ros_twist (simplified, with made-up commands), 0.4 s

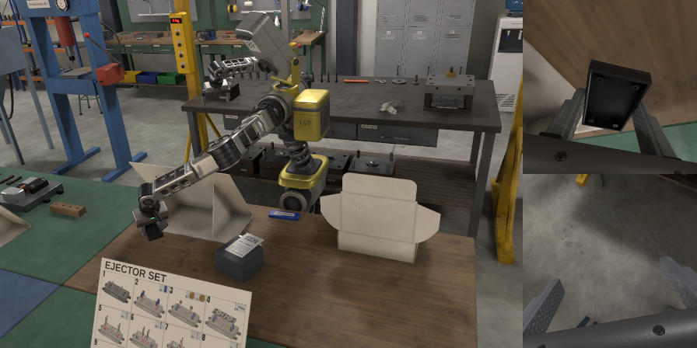R 508 -246 272, 31 -36 -88, -75 -66 0, 110. L 364 570 66, 31 -26 -91, 64 77 0, 53. Base. Camera -563 1598 939, 37 -81 -46, -92 -38 -8

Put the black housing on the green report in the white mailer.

right_twist: {linear: {x: 0.000, y: 0.000, z: 0.000}, angular: {x: 0.00, y: 0.00, z: 0.00}}
right_gripper: {position: 0.110}
left_twist: {linear: {x: 0.000, y: -0.001, z: 0.168}, angular: {x: 0.00, y: 0.00, z: 0.00}}
left_gripper: {position: 0.042}
cmd_vel: {linear: {x: 0.000, y: 0.000}, angular: {z: 0.000}}
